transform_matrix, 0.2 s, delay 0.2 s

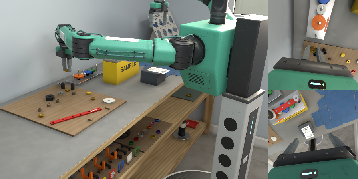R 489 -111 1185, 0 0 -100, 0 -100 0, 110. L 724 370 958, 0 -1 -100, -97 -24 0, 23. Base. Camera -630 1278 1496, 63 -68 -38, -72 -69 3
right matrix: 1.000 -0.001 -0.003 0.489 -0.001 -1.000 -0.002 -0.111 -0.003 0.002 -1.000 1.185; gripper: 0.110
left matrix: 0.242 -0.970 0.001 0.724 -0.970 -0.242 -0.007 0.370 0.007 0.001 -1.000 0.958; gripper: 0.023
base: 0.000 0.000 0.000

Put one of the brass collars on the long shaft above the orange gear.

right matrix: 1.000 -0.001 -0.001 0.488 -0.001 -1.000 -0.001 -0.112 -0.001 0.001 -1.000 1.184
left matrix: 0.242 -0.970 0.002 0.738 -0.970 -0.242 -0.009 0.291 0.010 0.000 -1.000 0.967; gripper: 0.000
